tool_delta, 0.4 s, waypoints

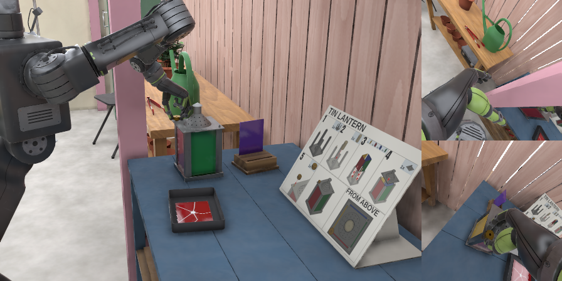R -115 438 1444, 0 100 1, 97 0 24, 18, tips 16 30 124, 23 64 125, 6 63 125, -10 43 56, -22 42 51. L -507 295 1645, 78 46 -42, -26 -37 -89, 96, tips 15 12 123, 21 -106 124, 4 -106 125, -13 -107 122, -28 -104 102. Base. Camera 1427, 0 34 94, 100 0 0

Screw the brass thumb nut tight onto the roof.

R499501499500500466505t499496500i500503500m500504500r500499500l500500500 L500500500500500500500 B500500500
